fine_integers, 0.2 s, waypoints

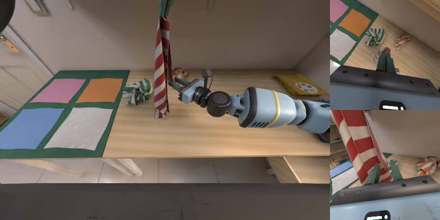R 593 -41 1000, 72 69 -8, 69 -72 0, 30. L 565 2 1247, 57 21 -79, 34 -94 -1, 2. Base. Head 0 52. Camera 189 0 1306, 62 0 -78, 0 -100 0
59290,-4131,99969,-18535,-7493,-17128,2977,56530,215,124694,-28238,-4994,-9598,192,0,0,0,-4,8992

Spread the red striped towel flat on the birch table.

60628,-2919,100062,-18548,-7498,-17130,2977,56524,222,124708,-28235,-5005,-9602,272,-4,-4,0,-6,8993
